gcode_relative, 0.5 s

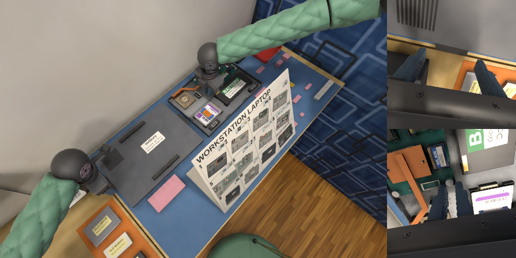R 740 -411 39, 0 0 -100, -100 0 0, 14. L 730 115 67, 0 0 -100, -100 0 0, 80. Base. Camera 401 -6 793, 31 -29 -90, -71 -70 -2

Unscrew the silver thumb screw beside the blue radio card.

T1 G91 G1 X-4.7 Y-24.4 Z0.5
T2 G91 G1 X-0.4 Y-1.1 Z0.5
M100 (base) -0.3 0.2 0.0
